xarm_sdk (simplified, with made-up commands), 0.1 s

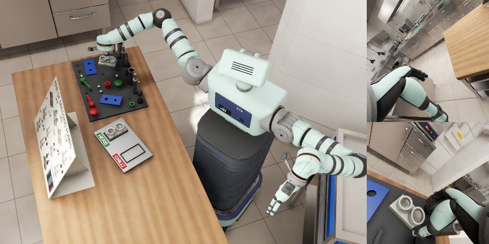R 147 -722 74, 0 0 -100, -85 -53 0, 63, tips 13 1 104, 18 77 105, 3 77 105. L 416 374 267, 0 0 -100, -100 0 0, 81, tips 13 10 103, 18 -89 104, 3 -90 105. Base. Camera 1137 425 1544, -49 -33 -81, -62 78 6
right.set_servo_cartesian([147.2, -721.5, 74.0, -179.9, 0.0, -58.3])
right.set_gripper_position(665)
right.move_thumb(12.8, 1.3, 104.5)
right.move_index(17.6, 77.0, 105.5)
right.move_middle(3.3, 77.1, 105.4)
left.set_servo_cartesian([415.8, 374.1, 266.7, -180.0, 0.0, -90.0])
left.set_gripper_position(850)
left.move_thumb(12.7, 10.3, 103.3)
left.move_index(17.8, -89.0, 104.3)
left.move_middle(3.5, -89.5, 105.3)
base.move(0.0, 0.0, 0.0)

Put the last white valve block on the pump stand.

right.set_servo_cartesian([142.9, -723.7, 66.1, -180.3, 0.1, -58.6])
right.set_gripper_position(664)
right.move_thumb(12.8, 1.6, 104.5)
right.move_index(17.5, 77.2, 105.4)
right.move_middle(3.3, 77.5, 105.4)
left.set_servo_cartesian([417.0, 374.0, 266.4, -180.0, 0.0, -90.0])
